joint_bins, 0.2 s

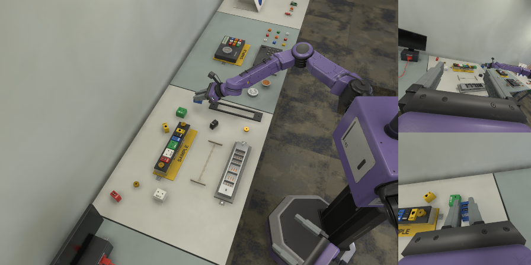R joints 96 60 67 86 24 46 64, 709 -427 115, 80 -24 -55, -28 -96 0, 20. L joints 152 121 54 128 109 55 -40, 455 325 362, 71 -70 -7, -68 -71 19, 94. Torso joints 746. Base. Camera 705 583 1178, 0 -59 -80, -100 0 1

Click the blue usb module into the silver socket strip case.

133 126 124 159 106 163 141 29 128 128 128 128 128 128 128 255 128 128 128 128
